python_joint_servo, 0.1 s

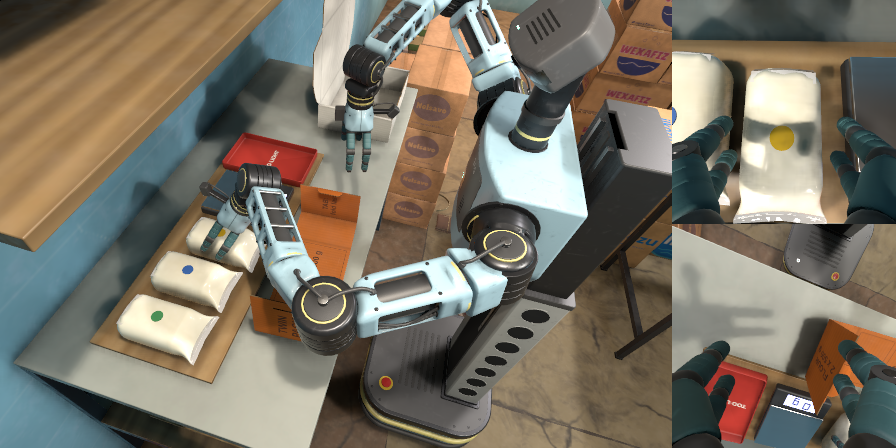R joints 139 35 -125 120 -57 71 135, 382 -118 997, 0 0 -100, -36 93 0, 99, tips 19 -58 131, 19 58 131, -19 58 131, -19 -58 131. L joints 81 38 -84 92 -121 74 -33, 612 152 901, 47 0 -88, 0 -100 0, 95, tips 19 56 131, 19 -55 131, -19 -55 131, -19 55 131. Torso joints 644. Base. Camera 242 656 1636, 14 -63 -76, -96 -28 6
right.servo_j([2.428, 0.619, -2.184, 2.088, -0.988, 1.244, 2.361])
right.gripper.move(0.099)
right.move_thumb(0.019, -0.058, 0.131)
right.move_index(0.019, 0.058, 0.131)
right.move_middle(-0.019, 0.058, 0.131)
right.move_ring(-0.019, -0.058, 0.131)
left.servo_j([1.407, 0.655, -1.465, 1.599, -2.108, 1.290, -0.583])
left.gripper.move(0.095)
left.move_thumb(0.019, 0.056, 0.131)
left.move_index(0.019, -0.055, 0.131)
left.move_middle(-0.019, -0.055, 0.131)
left.move_ring(-0.019, 0.055, 0.131)
torso.move(0.644)
base.move(0.000, 0.000, 0.000)

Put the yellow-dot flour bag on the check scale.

right.move_thumb(0.019, -0.057, 0.131)
right.move_index(0.019, 0.057, 0.132)
right.move_middle(-0.019, 0.058, 0.132)
left.servo_j([1.356, 0.648, -1.492, 1.579, -2.155, 1.232, -0.566])
left.gripper.move(0.077)
left.move_thumb(0.019, 0.044, 0.131)
left.move_index(0.019, -0.044, 0.131)
left.move_middle(-0.019, -0.044, 0.131)
left.move_ring(-0.019, 0.043, 0.131)
